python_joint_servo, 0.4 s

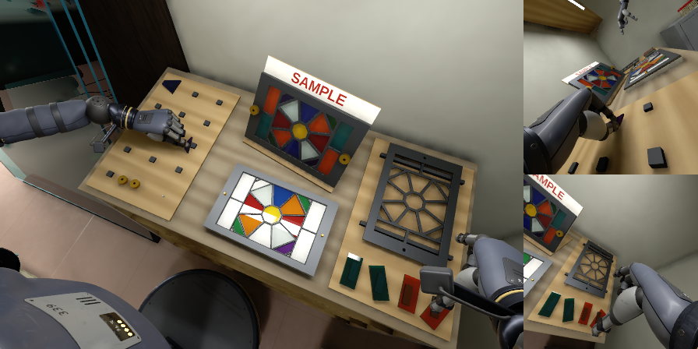R joints 11 106 0 119 91 -60 32, 460 -402 249, 0 0 -100, 100 0 0, 72, tips 15 -12 123, 15 106 124, 6 44 74, -10 40 66, -21 39 60. L joints 35 71 -58 99 153 -36 -96, 488 231 29, 24 -51 -82, -34 75 -57, 0, tips 15 -39 124, 17 -53 126, 7 -43 66, -10 -41 58, -21 -40 53. Torso joints 671. Base. Camera 270 -194 708, 34 25 -91, 54 -84 -3
right.servo_j([0.200, 1.855, -0.008, 2.069, 1.587, -1.041, 0.557])
right.gripper.move(0.072)
right.move_thumb(0.015, -0.012, 0.123)
right.move_index(0.015, 0.106, 0.124)
right.move_middle(0.006, 0.044, 0.074)
right.move_ring(-0.010, 0.040, 0.066)
right.move_little(-0.021, 0.039, 0.060)
left.servo_j([0.606, 1.234, -1.019, 1.733, 2.674, -0.631, -1.679])
left.gripper.move(0.000)
left.move_thumb(0.015, -0.039, 0.124)
left.move_index(0.017, -0.053, 0.126)
left.move_middle(0.007, -0.043, 0.066)
left.move_ring(-0.010, -0.041, 0.058)
left.move_little(-0.021, -0.040, 0.053)
torso.move(0.671)
base.move(0.000, 0.000, 0.000)

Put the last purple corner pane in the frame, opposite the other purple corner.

right.servo_j([0.200, 1.856, -0.006, 2.068, 1.589, -1.042, 0.556])
right.move_index(0.016, 0.106, 0.124)
right.move_ring(-0.010, 0.041, 0.066)
left.servo_j([0.542, 1.229, -0.930, 1.738, 2.621, -0.649, -1.635])
left.move_thumb(0.016, -0.049, 0.121)
left.move_index(0.018, -0.042, 0.122)
left.move_middle(0.007, -0.044, 0.063)
left.move_ring(-0.011, -0.042, 0.056)
left.move_little(-0.022, -0.042, 0.051)
